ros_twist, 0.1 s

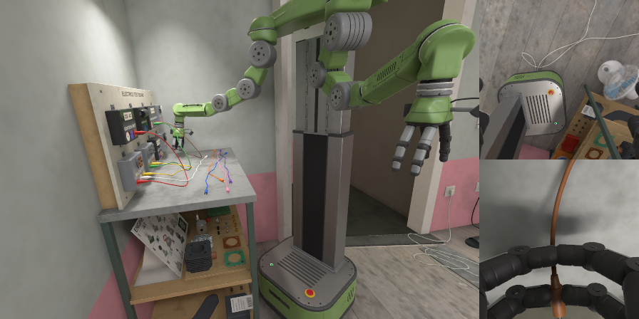R 361 -716 893, 16 -11 -98, 58 82 0, 0, tips 18 -6 130, 18 3 130, -18 8 129, -18 -13 129. L 240 478 1020, 0 0 -100, 99 -14 0, 126, tips 18 74 147, 18 -74 147, -18 -74 147, -18 74 147. Base. Camera 876 598 1199, -58 -76 -28, -78 62 -7

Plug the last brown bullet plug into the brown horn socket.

right_twist: {linear: {x: 0.035, y: -0.020, z: 0.011}, angular: {x: 0.00, y: 0.00, z: 0.00}}
right_gripper: {position: 0.000}
right_thumb: {thumb_x: 0.000, thumb_y: 0.000, thumb_z: 0.000}
right_index: {index_x: 0.000, index_y: 0.000, index_z: 0.000}
right_middle: {middle_x: 0.000, middle_y: 0.000, middle_z: 0.000}
right_ring: {ring_x: 0.000, ring_y: 0.000, ring_z: 0.000}
left_twist: {linear: {x: 0.000, y: 0.000, z: 0.000}, angular: {x: 0.00, y: 0.00, z: 0.00}}
left_gripper: {position: 0.126}
left_thumb: {thumb_x: 0.000, thumb_y: 0.000, thumb_z: 0.000}
left_index: {index_x: 0.000, index_y: 0.000, index_z: 0.000}
left_middle: {middle_x: 0.000, middle_y: 0.000, middle_z: 0.000}
left_ring: {ring_x: 0.000, ring_y: 0.000, ring_z: 0.000}
cmd_vel: {linear: {x: 0.000, y: 0.000}, angular: {z: 0.00}}
